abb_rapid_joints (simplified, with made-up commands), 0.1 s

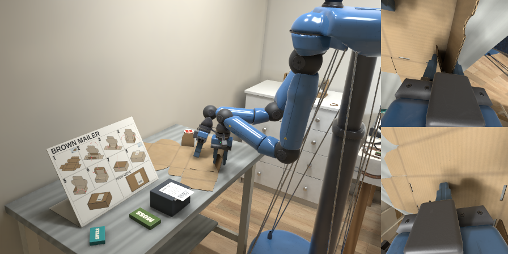R joints -23 18 75 18 -78 7, 540 53 818, 14 38 -91, 28 -90 -34, 0. L joints -19 -3 111 -1 -106 -59, 398 113 842, 4 1 -100, -98 -21 -4, 35. Torso joints 703. Base. Camera -23 1485 1590, 36 -85 -38, -92 -40 3
T_ROB_R: MoveAbsJ [-23.0,18.5,75.5,17.9,-77.9,7.2], v10, fine, tool0;
T_ROB_R: g_MoveTo 0.0;
T_ROB_L: MoveAbsJ [-18.5,-3.3,111.0,-1.3,-106.0,-59.5], v10, fine, tool0;
T_ROB_L: g_MoveTo 35.5;
Set_torso [703.0];
Set_base [0.0,0.0,0.0];

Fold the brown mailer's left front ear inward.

T_ROB_R: MoveAbsJ [-23.3,18.9,72.7,17.6,-75.8,6.8], v150, fine, tool0;
T_ROB_L: MoveAbsJ [-13.9,-3.8,111.8,-0.6,-106.3,-63.9], v200, fine, tool0;
T_ROB_L: g_MoveTo 35.2;
Set_torso [702.1];
Set_base [0.1,-0.1,0.0];
